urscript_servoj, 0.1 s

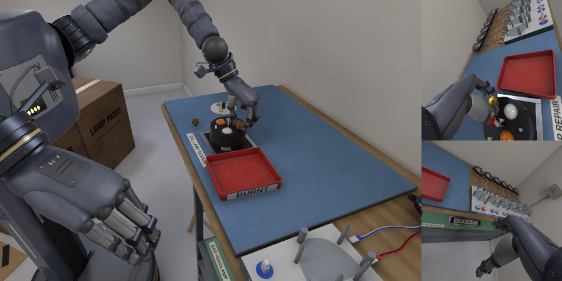R joints 69 70 -45 136 70 -95 58, 431 -262 208, 0 0 -100, 100 0 0, 96, tips 15 -12 123, 21 106 124, 4 106 125, -13 107 122, -28 104 102. L joints 128 39 -146 106 82 -26 49, 576 197 105, -1 0 -100, -93 37 1, 16, tips 14 -31 124, 24 -62 126, 6 -61 125, -10 -42 56, -22 -42 51. Torso joints 692. Base. Camera 595 -431 497, -14 79 -59, 98 18 1
servoj([1.2016, 1.2155, -0.7788, 2.3774, 1.2256, -1.6575, 1.0133]) # right
rq_move(0) # right
set_thumb([0.015, -0.012, 0.123]) # right
set_index([0.021, 0.106, 0.124]) # right
set_middle([0.004, 0.106, 0.125]) # right
set_ring([-0.013, 0.107, 0.122]) # right
set_little([-0.028, 0.104, 0.102]) # right
servoj([2.2403, 0.6873, -2.5411, 1.8536, 1.4326, -0.4590, 0.8480]) # left
rq_move(213) # left
set_thumb([0.014, -0.031, 0.124]) # left
set_index([0.024, -0.062, 0.126]) # left
set_middle([0.006, -0.061, 0.125]) # left
set_ring([-0.010, -0.042, 0.056]) # left
set_little([-0.022, -0.042, 0.051]) # left
set_torso([0.692])
set_base([0.000, 0.000, 0.0000])

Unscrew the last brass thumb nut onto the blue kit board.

servoj([1.2013, 1.2190, -0.7771, 2.3776, 1.2280, -1.6551, 1.0119]) # right
servoj([2.1860, 0.6981, -2.4325, 1.8964, 1.2158, -0.6816, 1.2401]) # left
rq_move(252) # left
set_thumb([0.017, -0.046, 0.119]) # left
set_index([0.022, -0.052, 0.123]) # left
set_middle([0.006, -0.055, 0.122]) # left
set_ring([-0.010, -0.043, 0.056]) # left
set_base([0.000, 0.000, -0.0002])
